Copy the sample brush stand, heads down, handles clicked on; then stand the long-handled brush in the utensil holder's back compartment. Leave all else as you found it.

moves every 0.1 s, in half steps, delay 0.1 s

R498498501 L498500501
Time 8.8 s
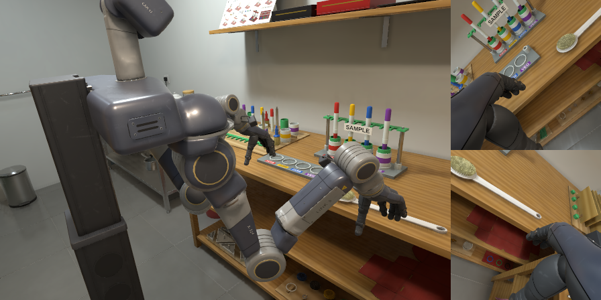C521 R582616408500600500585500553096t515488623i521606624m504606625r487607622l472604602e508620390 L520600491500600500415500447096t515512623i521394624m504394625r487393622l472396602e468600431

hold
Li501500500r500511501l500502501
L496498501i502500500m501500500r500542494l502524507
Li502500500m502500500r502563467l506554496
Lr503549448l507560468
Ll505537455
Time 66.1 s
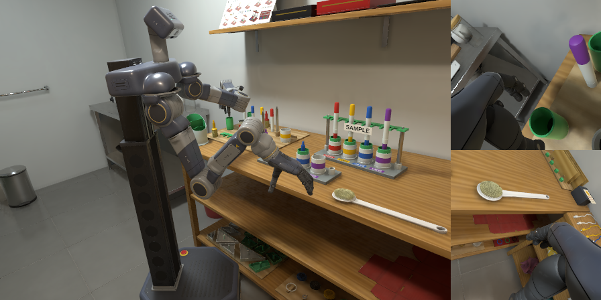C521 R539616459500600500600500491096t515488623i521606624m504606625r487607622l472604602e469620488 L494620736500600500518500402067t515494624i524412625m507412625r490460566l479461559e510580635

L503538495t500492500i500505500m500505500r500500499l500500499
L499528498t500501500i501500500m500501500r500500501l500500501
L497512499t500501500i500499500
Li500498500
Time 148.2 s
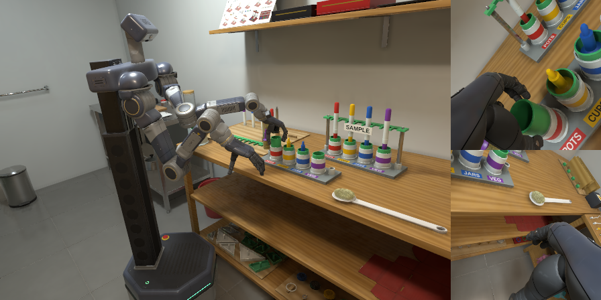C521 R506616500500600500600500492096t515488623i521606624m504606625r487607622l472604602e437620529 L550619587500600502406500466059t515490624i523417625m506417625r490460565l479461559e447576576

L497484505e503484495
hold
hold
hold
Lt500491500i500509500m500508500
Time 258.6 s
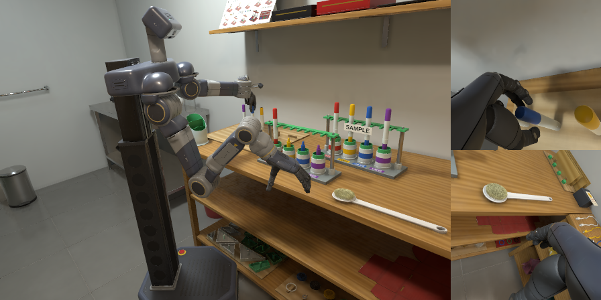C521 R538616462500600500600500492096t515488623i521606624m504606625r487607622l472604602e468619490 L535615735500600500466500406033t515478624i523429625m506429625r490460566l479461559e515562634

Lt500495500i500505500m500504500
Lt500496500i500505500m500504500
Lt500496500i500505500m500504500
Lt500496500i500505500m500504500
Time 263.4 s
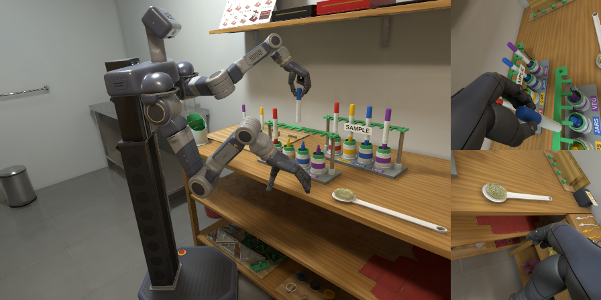C521 R538616462500600500600500492096t515488623i521606624m504606625r487607622l472604602e468619490 L574562561499600501405499533012t515468624i525441626m506441625r490457556l478458551e489541539

L507528468499502498500
L501520489
hold
hold
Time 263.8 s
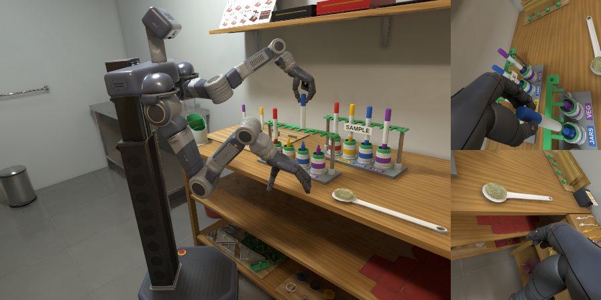C521 R538616462500600500600500492096t515488623i521606624m504606625r487607622l472604602e468620490 L575566556500600501406500533013t516469624i524441626m506442625r490457556l478458551e487544538

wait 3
L497498505
L498498507
hold
hold
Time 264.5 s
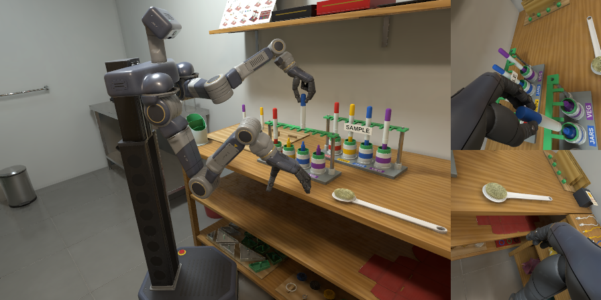C521 R538616462500600500600500492096t515488623i521606624m504606625r487607622l472604602e468620490 L575566557500600500406500533013t516469624i524441626m506442625r490457556l478458551e487544538

hold
L496506506
L495514510497500499500
L496526508t503482495i497514495m500503499
L497534505
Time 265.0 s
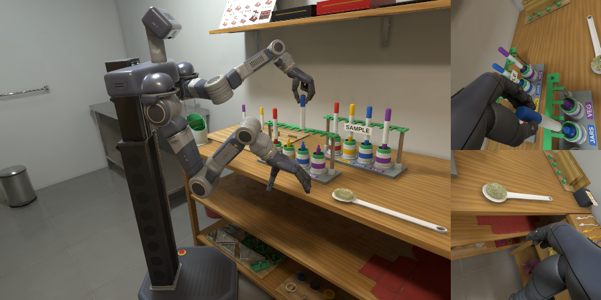C521 R538616462500600500600500492096t515488623i521606624m504606625r487607622l472604602e468620490 L575568558501600499406501533013t516469624i524441626m506442625r490457556l478458551e487546538

L499538503
L499538503
L497534503
L496528501e497510499
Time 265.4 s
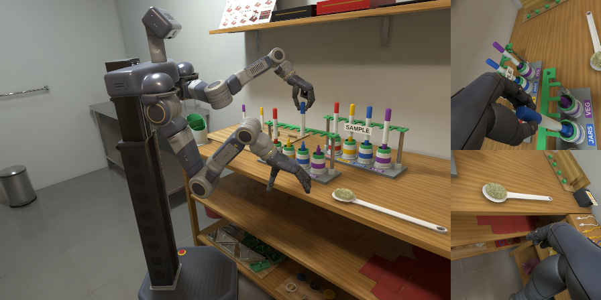C521 R538616462500600500600500492096t515488623i521606624m504606625r487607622l472604602e468620490 L575577558500600499406501533013t515468625i524441626m506441625r490457556l478458551e486551537

L496514501
hold
hold
L499498503
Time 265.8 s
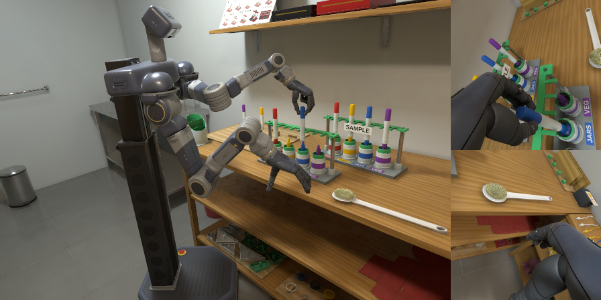C521 R538616462500600500600500492096t515488623i521606624m504606625r487607622l472604602e467619491 L575580558500600499406501533013t515468625i524441626m506441625r490457556l478458551e485552537

hold
L501500502
L503502501
L501502502501500497500
L499502503
L497506503
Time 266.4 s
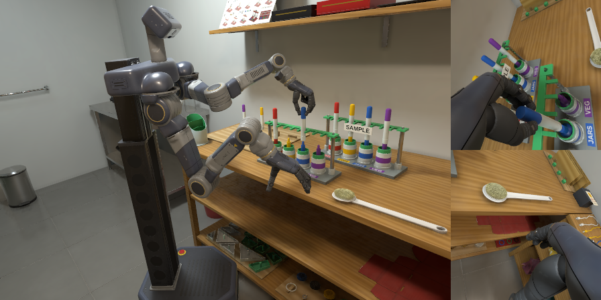C521 R538616462500600500600500492096t515488623i521606624m504606625r487607622l472604602e467619491 L575580558501600500406501533013t515468625i524441626m506441625r490457556l478458551e485552537

L497512503
L499514503
L499512503
hold
